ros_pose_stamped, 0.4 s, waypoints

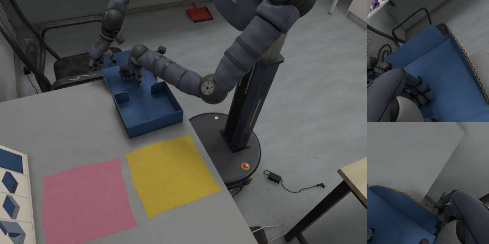R 556 -191 838, -14 -2 -99, 98 11 -14, 22, tips 16 21 107, 17 72 107, 6 43 73, -10 40 66, -21 39 60. L 443 -98 818, -1 4 -100, -22 97 5, 28, tips 15 -25 125, 21 -68 125, 4 -69 125, -13 -69 121, -28 -70 109. Base. Camera 621 798 1633, -27 -58 -77, -93 36 6
right_pose: {position: {x: 0.5556, y: -0.1908, z: 0.8376}, orientation: {x: -0.663, y: -0.745, z: 0.053, w: 0.047}}
right_gripper: {position: 0.0218}
right_thumb: {thumb_x: 0.0164, thumb_y: 0.0207, thumb_z: 0.1070}
right_index: {index_x: 0.0167, index_y: 0.0717, index_z: 0.1071}
right_middle: {middle_x: 0.0063, middle_y: 0.0433, middle_z: 0.0731}
right_ring: {ring_x: -0.0098, ring_y: 0.0402, ring_z: 0.0660}
right_little: {little_x: -0.0214, little_y: 0.0389, little_z: 0.0596}
left_pose: {position: {x: 0.4435, y: -0.0984, z: 0.8182}, orientation: {x: 0.110, y: -0.994, z: -0.023, w: 0.005}}
left_gripper: {position: 0.0283}
left_thumb: {thumb_x: 0.0146, thumb_y: -0.0252, thumb_z: 0.1248}
left_index: {index_x: 0.0209, index_y: -0.0681, index_z: 0.1251}
left_middle: {middle_x: 0.0039, middle_y: -0.0690, middle_z: 0.1252}
left_ring: {ring_x: -0.0127, ring_y: -0.0691, ring_z: 0.1211}
left_little: {little_x: -0.0278, little_y: -0.0704, little_z: 0.1089}
base: {forward: 0.0000, left: 0.0000, turn_left: 0.000}

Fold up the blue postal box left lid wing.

right_pose: {position: {x: 0.5290, y: -0.1932, z: 0.8364}, orientation: {x: -0.662, y: -0.746, z: 0.058, w: 0.052}}
right_gripper: {position: 0.0186}
right_thumb: {thumb_x: 0.0162, thumb_y: 0.0204, thumb_z: 0.1070}
right_index: {index_x: 0.0176, index_y: 0.0650, index_z: 0.1038}
right_middle: {middle_x: 0.0063, middle_y: 0.0440, middle_z: 0.0752}
right_ring: {ring_x: -0.0099, ring_y: 0.0402, ring_z: 0.0660}
right_little: {little_x: -0.0212, little_y: 0.0389, little_z: 0.0597}
left_pose: {position: {x: 0.4438, y: -0.0937, z: 0.8073}, orientation: {x: 0.112, y: -0.993, z: -0.036, w: 0.004}}
left_gripper: {position: 0.0317}
left_thumb: {thumb_x: 0.0146, thumb_y: -0.0254, thumb_z: 0.1248}
left_index: {index_x: 0.0209, index_y: -0.0751, index_z: 0.1271}
left_middle: {middle_x: 0.0039, middle_y: -0.0706, middle_z: 0.1261}
left_ring: {ring_x: -0.0126, ring_y: -0.0691, ring_z: 0.1211}
left_little: {little_x: -0.0277, little_y: -0.0703, little_z: 0.1092}
